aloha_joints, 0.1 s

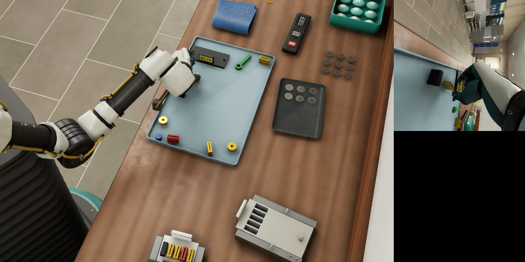R joints 28 -2 84 34 -70 -99, 626 -130 50, 66 -7 -74, 10 100 0, 13, tips 15 27 124, 15 66 125, 6 43 75, -10 40 66, -22 39 59. Torso joints 380. Base. Camera 15 -855 1192, 36 41 -84, 75 -66 0
[0.482, -0.030, 1.466, 0.588, -1.216, -1.724, 0.14, 0.015, 0.027, 0.124, 0.015, 0.066, 0.125, 0.006, 0.043, 0.075, -0.010, 0.040, 0.066, -0.022, 0.039, 0.059, 0.380, 0.000, 0.000, 0.000]

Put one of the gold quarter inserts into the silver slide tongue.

[0.485, -0.028, 1.459, 0.591, -1.214, -1.726, 0.14, 0.015, 0.027, 0.124, 0.015, 0.067, 0.125, 0.006, 0.044, 0.074, -0.010, 0.040, 0.067, -0.021, 0.039, 0.059, 0.380, 0.000, 0.000, 0.000]
